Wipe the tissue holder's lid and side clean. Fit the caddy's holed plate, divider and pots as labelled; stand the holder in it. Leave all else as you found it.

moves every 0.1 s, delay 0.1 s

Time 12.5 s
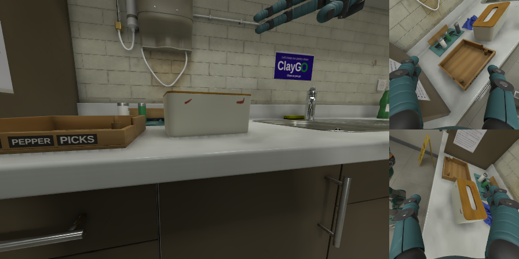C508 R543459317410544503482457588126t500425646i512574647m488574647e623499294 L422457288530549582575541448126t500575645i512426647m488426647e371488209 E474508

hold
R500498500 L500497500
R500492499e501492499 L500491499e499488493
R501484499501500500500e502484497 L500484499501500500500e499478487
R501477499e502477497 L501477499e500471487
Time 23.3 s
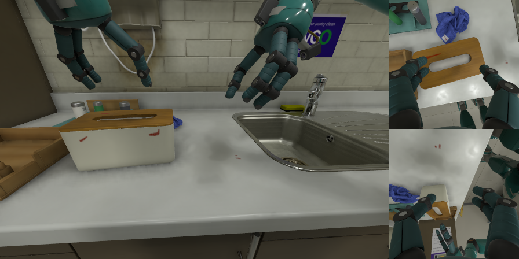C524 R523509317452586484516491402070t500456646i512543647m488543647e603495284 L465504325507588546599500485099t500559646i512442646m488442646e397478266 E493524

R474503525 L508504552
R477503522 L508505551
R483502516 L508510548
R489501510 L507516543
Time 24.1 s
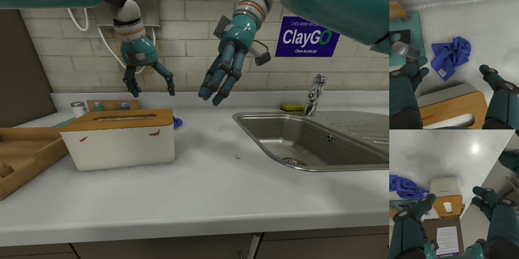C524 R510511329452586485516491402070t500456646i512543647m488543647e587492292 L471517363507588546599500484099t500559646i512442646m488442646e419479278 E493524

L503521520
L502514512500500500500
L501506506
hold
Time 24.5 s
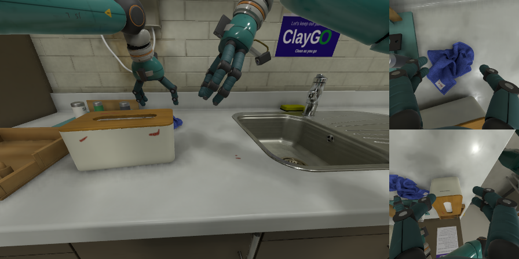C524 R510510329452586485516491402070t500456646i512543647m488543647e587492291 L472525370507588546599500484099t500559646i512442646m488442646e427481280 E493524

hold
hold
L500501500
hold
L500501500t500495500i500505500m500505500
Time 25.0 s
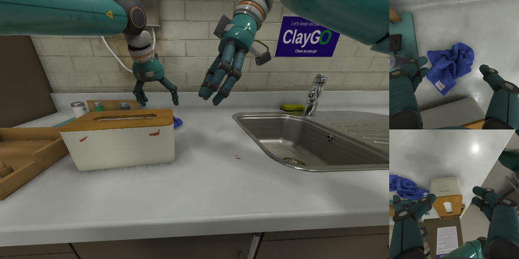C524 R511510329452586485516491402070t500456646i512543647m488543647e587492291 L472525371507588546599500484099t500559646i512442646m488442646e428481281 E493524

L499506501t500494500i500506500m500506500
L497514502i500506500m500506500
L496522503500499500500i500506500m500506500
L495527504i500506500m500506500
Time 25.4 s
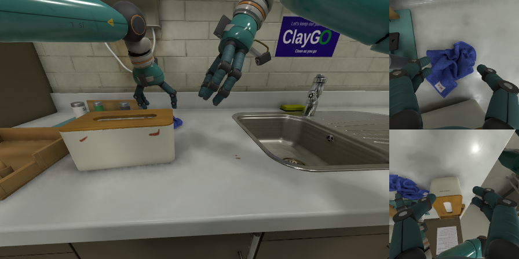C524 R511510329452586485516491402070t500456646i512543647m488543647e587492291 L471529371507588546599500485088t500553646i512448646m488448646e428483280 E493524

L495527503500499500500t500499500i500506500m500506500
L496523502t500497500i500506500m500506500
L499519501t500496500i500506500m500506500
L500516500t500496500i500505500m500505500
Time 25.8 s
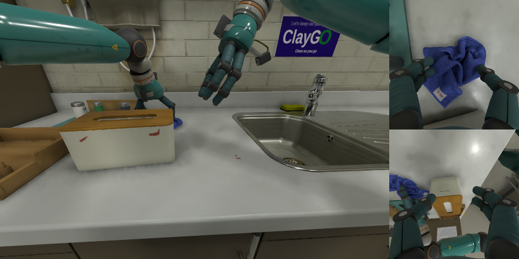C524 R511510329452586485516491402070t500456646i512543647m488543647e587492291 L470540372507588546599500486079t500551646i512455646m488455646e429487280 E493524

L500510500t500496500i500505500m500505500
L500504501t500496500i500505500m500505500
Lt500496500i500505500m500505500
Lt500496500i500505500m500505500
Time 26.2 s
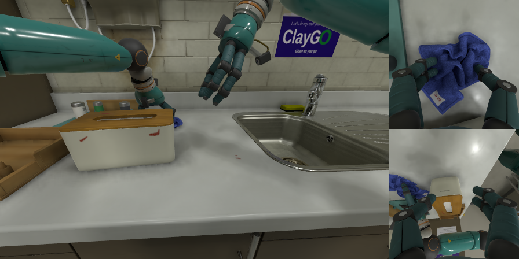C524 R511510329452586485516491402070t500456646i512543647m488543647e587492292 L470543373507588547599500486069t500547646i512461646m488461646e430489279 E493524

Lt500495500i500505500m500505500
Lt500495500i500505500m500505500
L500499500t500495500i500505500m500505500
Lt500495500i500505500m500505500
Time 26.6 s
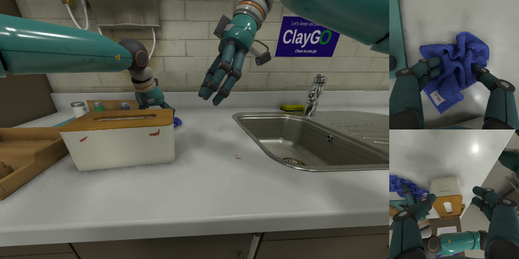C524 R511510329452586485516491402070t500456646i512543647m488543647e587492291 L470543373507588547599500486058t500542646i512467646m488466646e430489279 E493524

Lt500495500i500505500m500505500
Lt500495500i500505500m500505500
L499499500t500495500i500505500m500505500
Lt500495500i500505500m500505500
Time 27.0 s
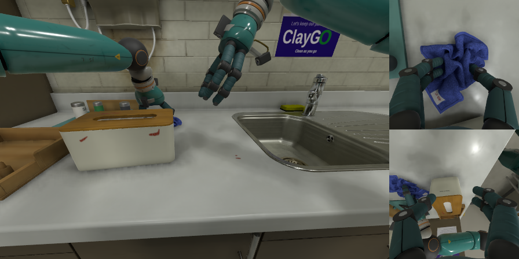C524 R511510329452586485516491402070t500456646i512543647m488543647e587492291 L470543373507588547599500486047t500536646i512472646m488471646e430489279 E493524

L500499500t500495500i500505500m500505500
Lt500495500i500505500m500505500
Lt500495500i500505500m500505500
Lt500494500i500505500m500505500
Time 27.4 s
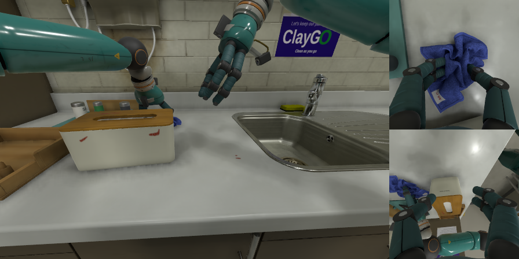C524 R511510329452586485516491402070t500456646i512543647m488543647e587492291 L470543372507588547599500486036t500530646i512478646m488477646e430489279 E493524

Lt500494500i500505500m500505500
Lt500494500i500505500m500505500
Lt500494500i500505500m500505500
Lt500494500i500505500m500505500
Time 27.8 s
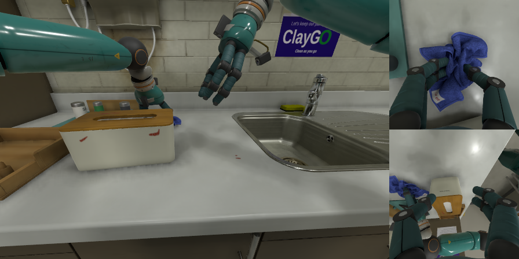C524 R511510329452586485516491402070t500456646i512543647m488543647e587492291 L470543372507588547599500486024t500524646i512483647m488482647e430489279 E493524

Lt500494500i500505500m500505500
Lt500494500i500505500m500506500
Lt500493500i500505500m500506500
L500500500t500493499i500506499m500507499
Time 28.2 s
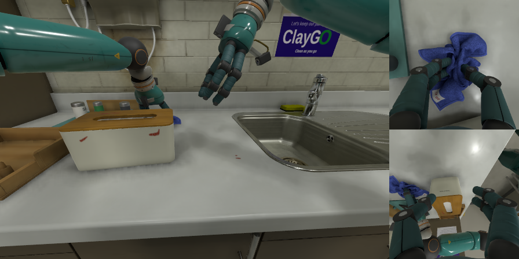C524 R511510329452586485516491402070t500456646i512543647m488543647e587492291 L470543372507588547599500486015t500519646i512488647m488486647e430489279 E493524

Lt500492499i500506499m500507499
Lt500497499i500506500m500508499
Li500506500m500503499
L500500500i500508499
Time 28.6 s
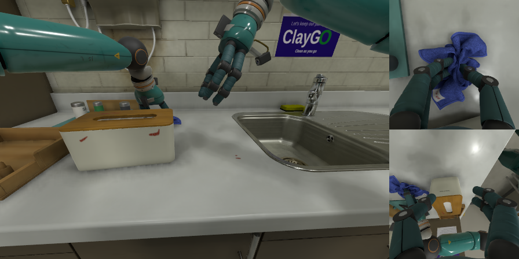C524 R511510329452586485516491402070t500456646i512543647m488543647e587492291 L470543372507588547599500486010t500517647i512491648m488488648e430489279 E493524

Lt500496498i500506498m500505498
Lt500482492i500513493m500515494
L500495500t500470484i500522487m500525488
L500488500t500463477i500528483m500530483
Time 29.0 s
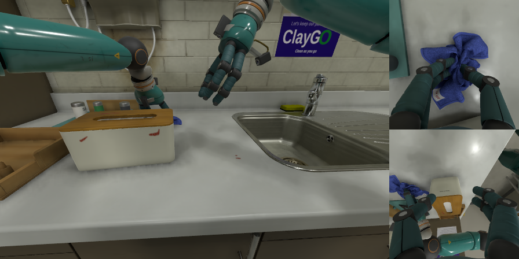C524 R511510329452586485516491402070t500456646i512543647m488543647e587492291 L470543372507588546599500486006t500516646i512494647m488490647e430489279 E493524

L500475500e499491502
L500464500m500528484e499486503
L500456500e498479504
L500455499t500466479e499477504
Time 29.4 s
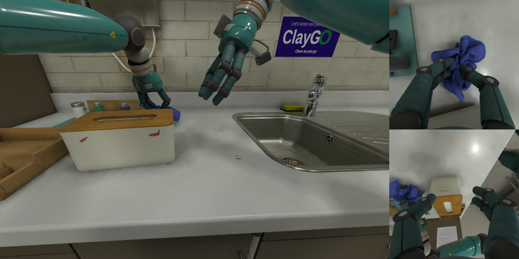C524 R511510329452586485516491402070t500456646i512543647m488543647e587492291 L469531372507588547599500486004t500514645i512495647m488491647e429485280 E493524

L499456497499499499500e498478503
L498459494499497498500e495480502
R499501500 L496468487498494496500e488487499
R497500500 L493475480496490493500e480494496
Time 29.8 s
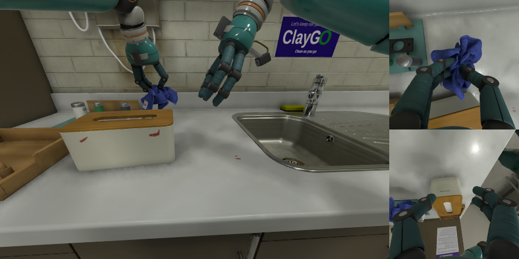C524 R510511329452586485516491402070t500456646i512543647m488543647e587492291 L469513370507589546599498489004t500514645i512495647m488491647e427476281 E493524

R488500502 L491482473495488491500e476499493
R478503504 L489487470495488491500i500527484e473503491
R467502507 L489491469497490493500
R460505508 L489502467497492495500
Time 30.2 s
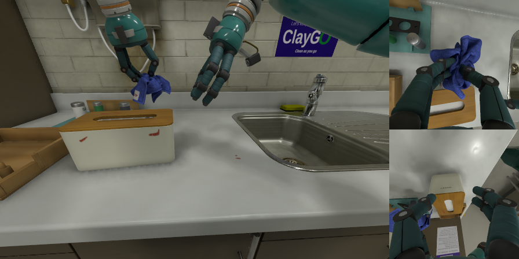C524 R504511330452586484516491402070t500456646i512543647m488543647e583491293 L465504359510590542599486506004t500514645i512495647m488491647e417475278 E493524

R460506507 L488508465498495496500
R465507505501499500500 L488513464
R474509503 L489517466
R483510501 L491518471499500500500
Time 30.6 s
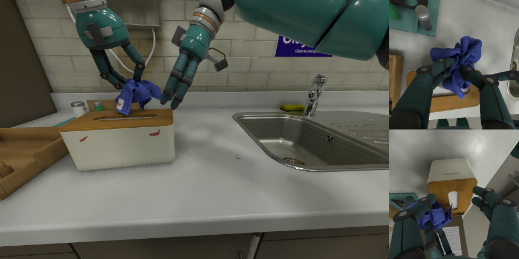C524 R488514333452586484517491402070t500456646i512543647m488543647e569490295 L460509343512590541598482512004t500514645i512495647m488491647e404480271 E493524

R490509500 L494519480
R494507499 L497519490
L499515496
L499510499
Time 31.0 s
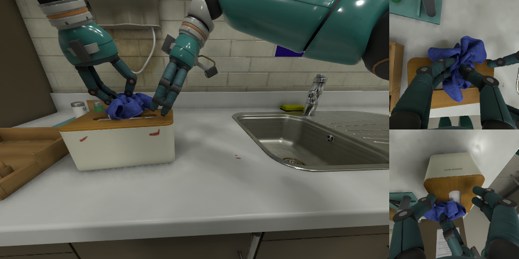C524 R484518333452586484516491402070t500456646i512543647m488543647e565491295 L458517336511591541598482512004t500514645i512495647m488491647e397485265 E493524

L500505500
hold
hold
hold
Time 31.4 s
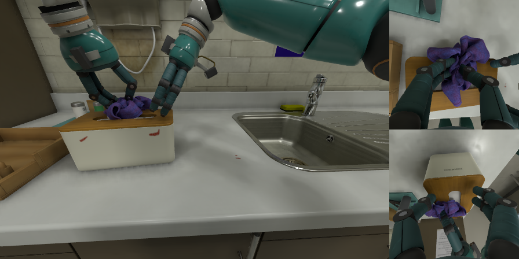C524 R484518333452586484516491402070t500456646i512543647m488543647e565491295 L458518336511591541598482512004t500514645i512495647m488492647e397486265 E493524

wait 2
R500501500
R500503500
R500506500
R500507500
R500506500
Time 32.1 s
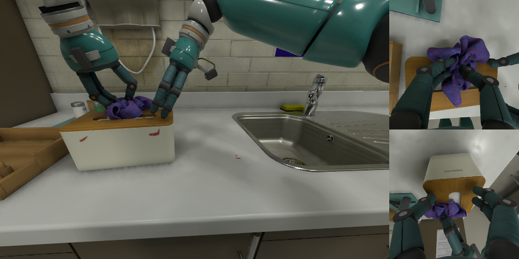C524 R484519333452586484516491402070t500456646i512543647m488543647e565492295 L458518336511591541598482512004t500514645i512495647m488492647e397486265 E493524

R500507500
R500509500
hold
Rt500499500
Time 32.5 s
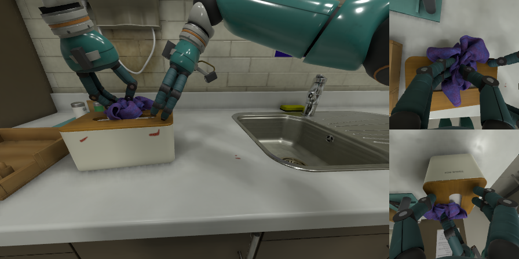C524 R484520333451586485516492402069t500456646i512543646m488543647e565492295 L458519336511591541598482512004t500514645i512495647m488491647e397487265 E493524

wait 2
R500509500t500499500 L497500501
R500510500 L489501500
R500511500i500499501 L478502499
R500512500t500499500 L465502498
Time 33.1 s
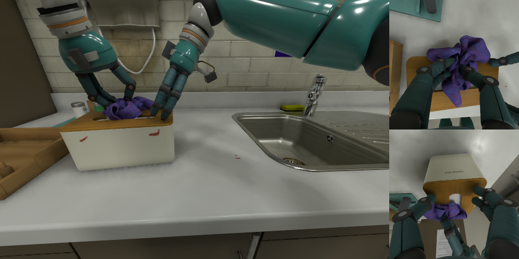C524 R484520333451586485516492402069t500456645i512544646m488543647e565492295 L456519336512591541598482512003t500514645i512495647m488492647e396487264 E493524

L458502497
L463502497
L475503498
L496503500
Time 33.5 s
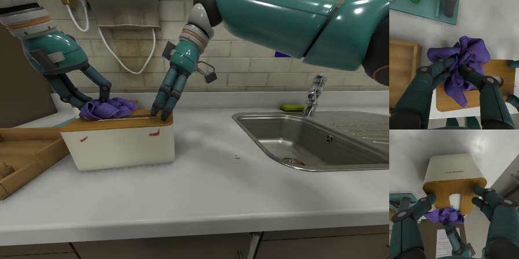C524 R484520333451586485516492402070t500456645i512543646m488543647e565492295 L441519334512591541598482512003t500514645i512495647m488492647e387486256 E493524

L515503502
L533503503
L541503504
Ri500498502 L537503503
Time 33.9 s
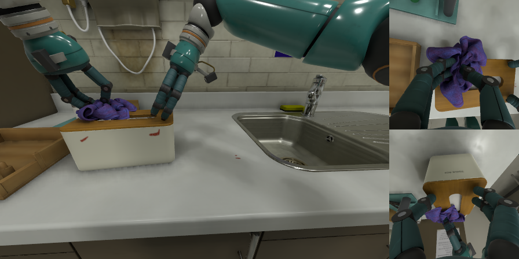C524 R484520333451586485516492402070t500456645i512543646m488543647e565492295 L446519335512591541598482512003t500514645i512495647m488492647e389486259 E493524

Rt500498501 L524503503
L503503501
L484503500
L466504498
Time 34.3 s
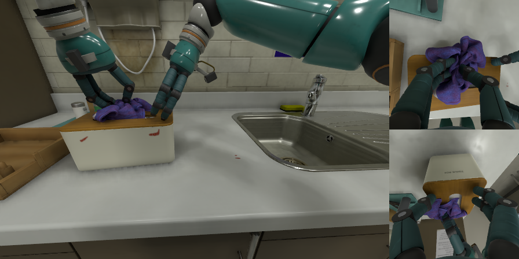C524 R484520333451586484517492402070t500456645i512543647m488543647e565492295 L456519335511591541598482512003t500514645i512495647m488492646e395487264 E493524

L458504498
L462504498
L474504499
L495504501
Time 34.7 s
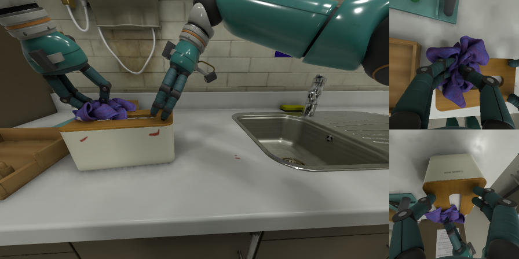C524 R484520333451586484517492402070t500456645i512543647m488543647e565492295 L442519334512590541598482512003t500514645i512495647m488492646e387485256 E493524

Ri500499501 L514504503
L532505505
Rt500499501 L541505506
L537505505
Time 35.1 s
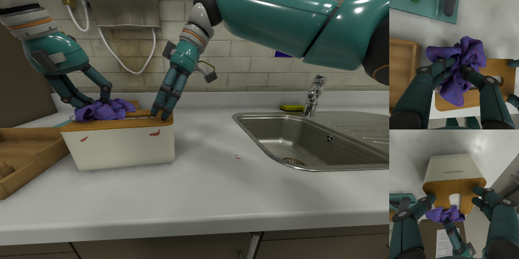C524 R484520333451586485517492402070t500456645i512543647m488543647e565492295 L446519334512590541598482512003t500514645i512495647m488492646e389486258 E493524

L525504504
L504504501
L484504499
L466504497
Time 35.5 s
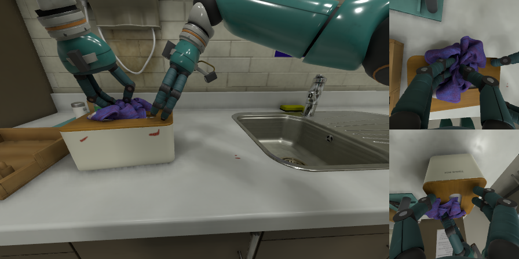C524 R484520333451586485516492402069t500456646i512543647m488543647e565492295 L456519335511591541598482512003t500514645i512495647m488492646e395486264 E493524

Rt500498500 L458505496
L462505496
L475505497
R500513500 L499505501
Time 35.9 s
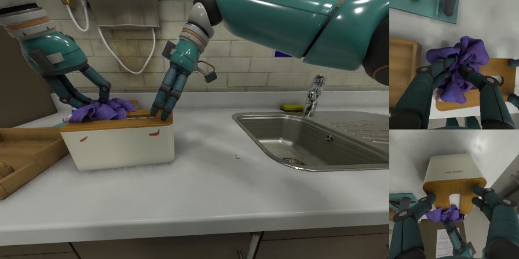C524 R484520333451586485516492402070t500456646i512543647m488543647e565492295 L442519334512590541598482512003t500514645i512495647m488492646e386485256 E493524

L519505503
L529506504
Rt500499500 L525506504
L504505502
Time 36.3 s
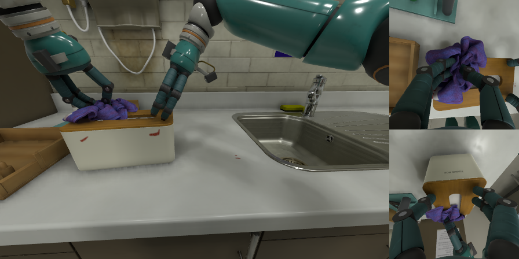C524 R484520333451586485516492402070t500456646i512543647m488543647e565492295 L446519334511590541598482512003t500514645i512495647m488492646e389485258 E493524

Ri500500501 L483505500
Rt500499500 L471505500
L474505500
L495505502
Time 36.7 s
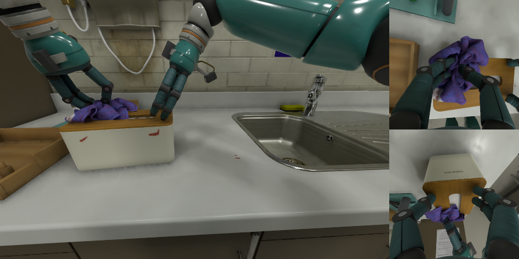C524 R483520333451586484517492402070t500456645i512543647m488543647e565492295 L443519334512590541598482512003t500514645i512495647m488492646e387485257 E493524

L516505503
L527506504
R500514500 L527506504
L517506503
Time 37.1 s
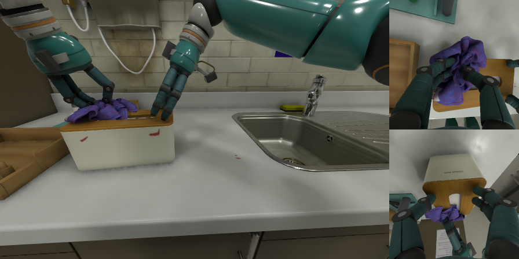C524 R484520333451586484517492402070t500456645i512543647m488543647e565492295 L446519335511590541598482512003t500514645i512495647m488492646e389485259 E493524

Ri500500501
hold
hold
hold
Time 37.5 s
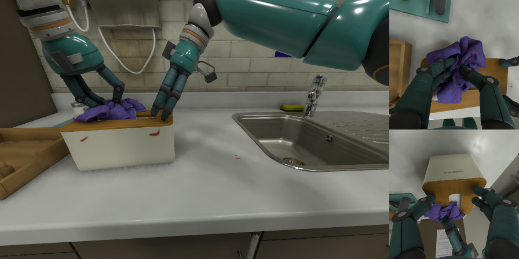C524 R484520333451586485516492402070t500456645i512543646m488543647e565492295 L450519335511590541598482512003t500514645i512495647m488492646e392485261 E493524

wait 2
L501500499
Rt500500501 L502494497
L503484493
Ri500500501 L505476487501500500500
L510480478503501500500
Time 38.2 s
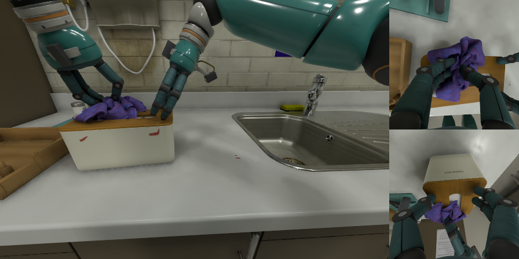C524 R484520333451586485516492402069t500456645i512543646m488543647e565492295 L451516333511591541598482512003t500514645i512495647m488492647e391484261 E493524

R500514500 L517490471504502500500
Rt500499500 L521498466505503500500
L523503464506503499500
Rt500498500 L523506462507503499500
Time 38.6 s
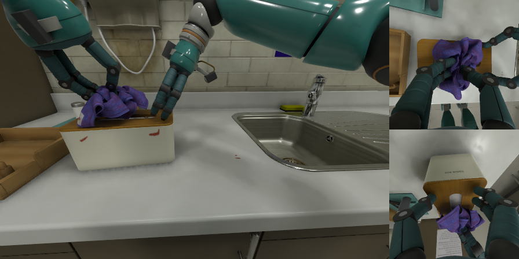C524 R484520333451586485516492402069t500457646i512544646m488543647e565492295 L458510321512588546598482508003t500514645i512495647m488492647e389482259 E493524

L523507463507503500500
Ri500499502 L520513468506503500500
L515520475505503500500
Ri500499502 L508530485505503500500
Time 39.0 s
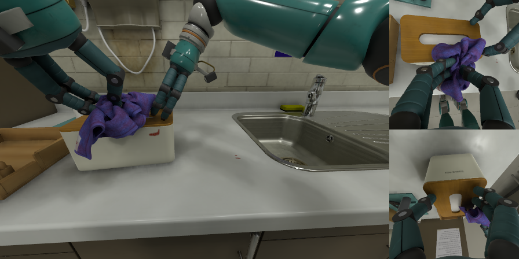C524 R484520333451586485516492402069t500456645i512544646m488543647e565492295 L467513305515582555598481502003t500514645i512495647m488492646e388486258 E493524

Rt500498501 L503535493505503500500
L500534500504502499500
Ri500499501 L499528506503502500500
L498519512
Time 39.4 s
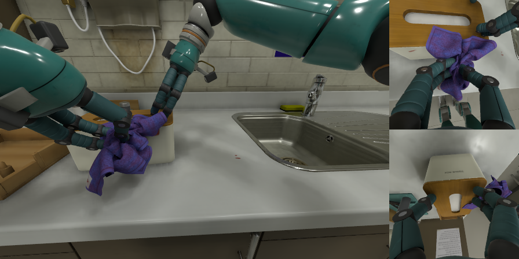C524 R484520333451586484517492402069t500456646i512543647m488543647e565492295 L470526301517578560598481497003t500514645i512495647m488492646e387496253 E493524

Rt500497500 L497512515
L497507513500500499500
L498505509
hold
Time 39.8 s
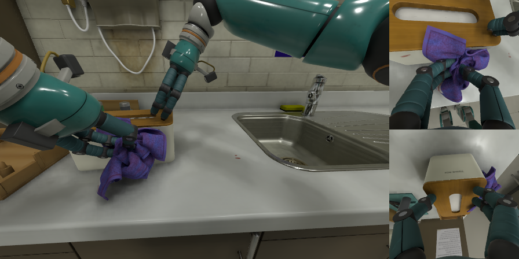C524 R484520333451586485516492402069t500456646i512543647m488543647e565492295 L469532306518577561598481496003t500514645i512495647m488492646e387498251 E493524

Ri500499501
hold
hold
hold
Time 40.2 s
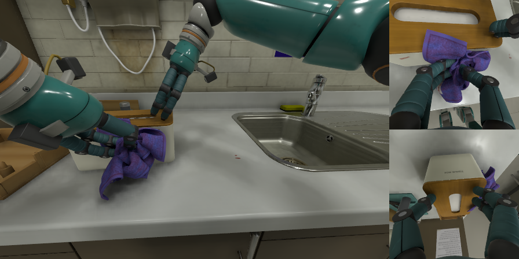C524 R484520333451586485517492402070t500456646i512543647m488543647e565492295 L469532307518577561598481496003t500514645i512495647m488492646e387498251 E493524

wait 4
L503501504
L509501505
L515501505
L519501506
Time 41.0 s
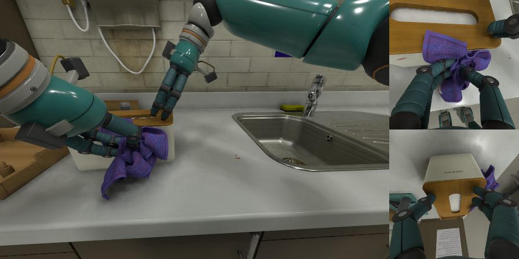C524 R484520333451586485516492402070t500456645i512543647m488543647e565492295 L470532307518577561598481496003t500514645i512495647m488492646e389499252 E493524

L523500507
L526498507
L528497508
Rt500498500 L528497508
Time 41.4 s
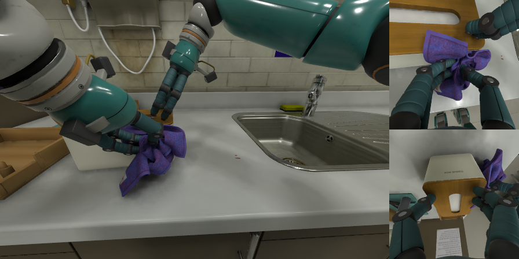C524 R484520333451586485517492402070t500456645i512543647m488543647e565492295 L480531309518577561598481496003t500514645i512495647m488492646e397502259 E493524

L512500505
L489503502
L473506499
L470506498
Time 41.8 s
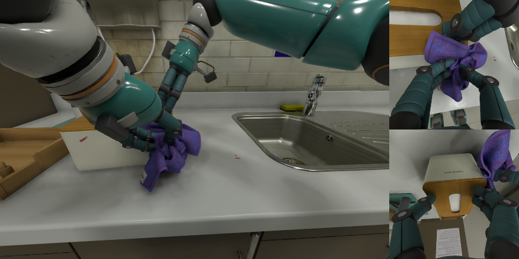C524 R483520333451586484517492402070t500456645i512543646m488543647e564492295 L484531310518577561598481496003t500514645i512495647m488492646e401502263 E493524

L487504502
L510501505
Ri500500501 L524500508
L527499508
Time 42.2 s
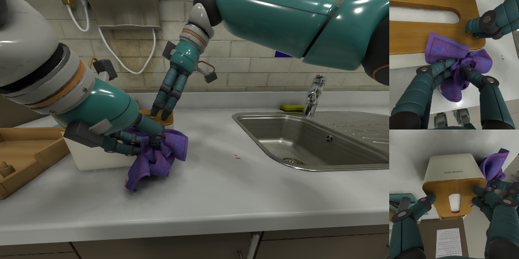C524 R484520333451586484517492402070t500455645i512543646m488543647e565492295 L480532309518577561598481495003t500514645i512495647m488492646e397502259 E493524

L512499505
Rt500499501 L489500502
L474502499
L470502499
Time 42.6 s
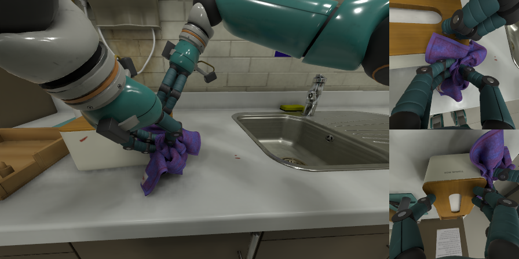C524 R483520333451586484517492402070t500456645i512543646m488543647e564492295 L485532310518577561598481495003t500514645i512495647m488492646e401503262 E493524

L486501502
L509499505
L524498508
L528497508
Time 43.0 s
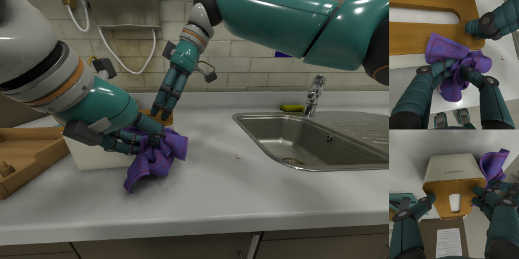C524 R484520333451586485516492402070t500456646i512543646m488543647e565492295 L480532309518577561598481495003t500514645i512495647m488492646e397502259 E493524

L509498505
L482501501
L464503498
L460503497
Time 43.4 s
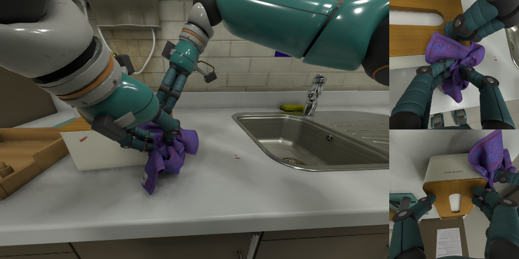C524 R483520333451586485516492402070t500456646i512543646m488543647e565492295 L483531309518577561598481495003t500514645i512495647m488492646e400502262 E493524

L460504497
L460504498
L460504497
Ri500500502 L460503497
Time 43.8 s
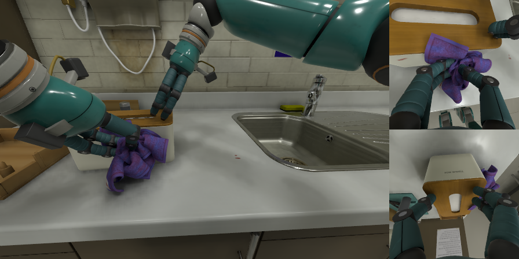C524 R483520333451586485516492402070t500456646i512543646m488543647e565492295 L467532307518577561598481495003t500514645i512495647m488492646e386498249 E493524

L462502498
Rt500499500 L465500498
Rt500499500 L468499498
L470499498
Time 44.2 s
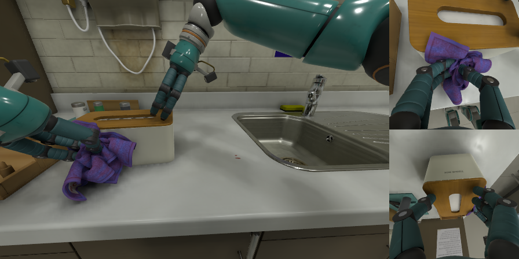C524 R484520333451586485516492402070t500456646i512543647m488543647e565492295 L452533305518577561598480496003t500514645i512495647m488492646e375491235 E493524

L486501501
L510503505
Ri500501501 L526504508
L529504508
